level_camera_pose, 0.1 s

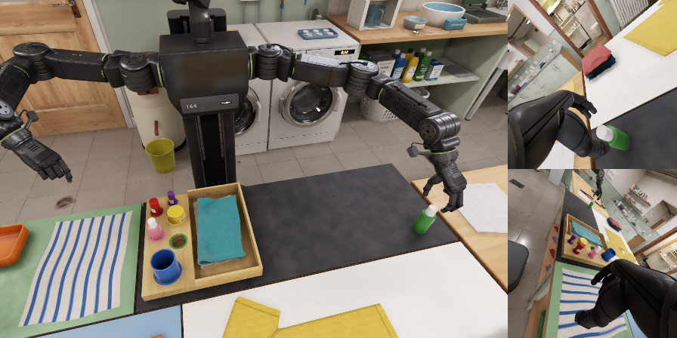R -519 542 538, 0 100 0, 93 0 -37, 33, tips 13 8 104, 13 70 105, 6 37 62, -8 34 55, -18 33 50. L 509 580 495, -1 100 0, -45 0 89, 49, tips 13 -9 105, 20 -70 105, 5 -70 105, -9 -34 56, -18 -33 50. Base. Camera 715, 1 69 73, 100 -2 0
R370636384500600500593500463033t500500500i500500500m500500500r500500500l500500500 L627645374499600500455500589049t500500500i500500500m500500500r500500500l500500500 B500500500

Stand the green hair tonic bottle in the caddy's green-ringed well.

Rt500499500 L629645374500600500454500589049m500499500l500501500
